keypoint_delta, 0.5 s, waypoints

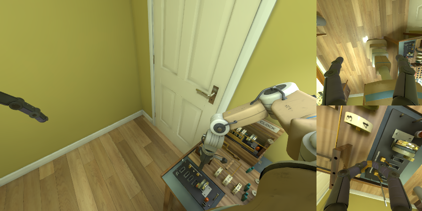R 233 688 319, 0 100 0, -56 0 -83, 6, tips 0 -11 146, 0 12 147. L -332 209 169, 0 100 0, 87 0 50, 126, tips 0 75 146, 0 -74 147. Base. Head -30 40. Camera 739, 0 65 76, 100 0 0

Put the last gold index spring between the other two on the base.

R487499495479501496522501503t500513495i500482491 L500500500 B500500500 E501500
